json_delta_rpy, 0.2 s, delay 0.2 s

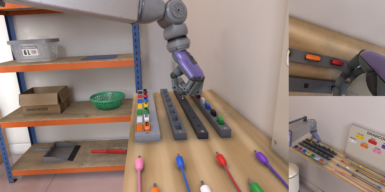R 701 400 23, -38 8 -92, 89 -25 -39, 0, tips 17 40 104, 20 53 102, 6 33 76, -8 30 69, -17 31 62. Base. Camera 740 -242 212, -22 94 -28, 98 21 -5

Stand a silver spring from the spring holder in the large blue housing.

{"arm": {"position": {"x": -32.3, "y": -9.8, "z": 7.5}, "rotation": {"roll": 0.0, "pitch": 0.0, "yaw": 7.2}}}
